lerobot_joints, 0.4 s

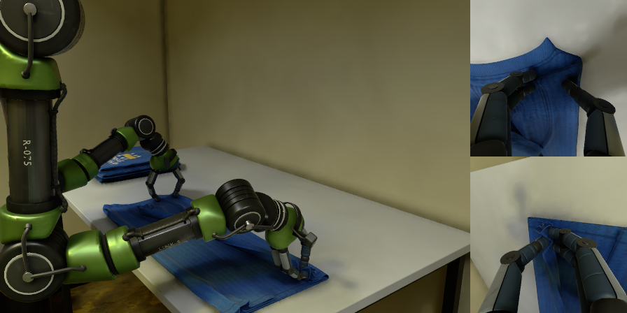R joints 18 -13 118 29 -46 146, 519 -304 34, 43 0 -91, -90 -11 -42, 0, tips 0 -6 145, 12 6 147, -12 6 146. L joints 17 -1 113 18 -76 154, 497 316 22, 0 0 -100, 98 -17 0, 40, tips 0 29 145, 12 -28 147, -12 -28 147. Torso joints 584. Base. Camera -39 -904 475, 53 81 -24, 83 -55 -1
{"right_j1.pos": 18.2, "right_j2.pos": -12.8, "right_j3.pos": 118.2, "right_j4.pos": 29.1, "right_j5.pos": -45.9, "right_j6.pos": 146.1, "right_grip.pos": 0, "right_thumb_x.pos": 0.0, "right_thumb_y.pos": -5.5, "right_thumb_z.pos": 144.9, "right_index_x.pos": 11.5, "right_index_y.pos": 6.5, "right_index_z.pos": 146.6, "right_middle_x.pos": -11.5, "right_middle_y.pos": 6.2, "right_middle_z.pos": 146.3, "left_j1.pos": 17.3, "left_j2.pos": -0.9, "left_j3.pos": 113.2, "left_j4.pos": 17.7, "left_j5.pos": -76.3, "left_j6.pos": 154.1, "left_grip.pos": 32, "left_thumb_x.pos": 0.0, "left_thumb_y.pos": 29.2, "left_thumb_z.pos": 145.4, "left_index_x.pos": 11.5, "left_index_y.pos": -28.2, "left_index_z.pos": 146.7, "left_middle_x.pos": -11.5, "left_middle_y.pos": -27.9, "left_middle_z.pos": 146.7, "t1.pos": 584.3, "forward.pos": 0.0, "left.pos": 0.0, "turn_left.pos": 0.0}

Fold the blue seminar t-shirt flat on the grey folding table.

{"right_j1.pos": 17.8, "right_j2.pos": -12.0, "right_j3.pos": 118.2, "right_j4.pos": 26.9, "right_j5.pos": -48.3, "right_j6.pos": 148.0, "right_grip.pos": 9, "right_thumb_x.pos": 0.0, "right_thumb_y.pos": -19.5, "right_thumb_z.pos": 143.9, "right_index_x.pos": 11.5, "right_index_y.pos": 20.1, "right_index_z.pos": 146.1, "right_middle_x.pos": -11.5, "right_middle_y.pos": 19.8, "right_middle_z.pos": 145.8, "left_j1.pos": 17.0, "left_j2.pos": 0.2, "left_j3.pos": 112.0, "left_j4.pos": 17.5, "left_j5.pos": -76.1, "left_j6.pos": 154.3, "left_grip.pos": 32, "left_thumb_x.pos": 0.0, "left_thumb_y.pos": 29.2, "left_thumb_z.pos": 146.4, "left_index_x.pos": 11.5, "left_index_y.pos": -28.8, "left_index_z.pos": 147.2, "left_middle_x.pos": -11.5, "left_middle_y.pos": -28.1, "left_middle_z.pos": 146.9, "t1.pos": 584.2, "forward.pos": 0.0, "left.pos": 0.0, "turn_left.pos": 0.0}
